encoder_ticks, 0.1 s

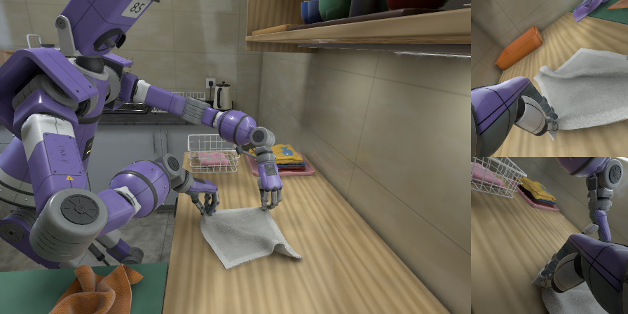R joints 66 54 -74 132 17 -57 53, 411 -79 38, 13 8 -99, 84 51 15, 0, tips 16 37 125, 22 52 126, 4 49 125, -13 47 122. L joints 96 6 -79 47 96 -55 -47, 603 -69 45, 0 0 -100, -22 98 0, 0, tips 16 -38 125, 22 -53 126, 2 -49 125, -13 -47 122. Torso joints 428. Base. Camera 449 -821 528, 6 92 -38, 100 -5 4
2799,2666,1205,3546,2241,1397,2652,0,16,37,125,22,52,126,4,49,125,-13,47,122,3139,2121,1151,2587,3138,1425,1509,0,16,-38,125,22,-53,126,2,-49,125,-13,-47,122,428,0,0,2048

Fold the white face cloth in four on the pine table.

2802,2670,1207,3552,2247,1394,2651,0,21,81,100,18,23,111,5,36,118,-13,47,122,3143,2132,1149,2607,3131,1429,1534,0,21,-82,100,18,-24,111,5,-39,118,-13,-47,122,428,0,0,2048
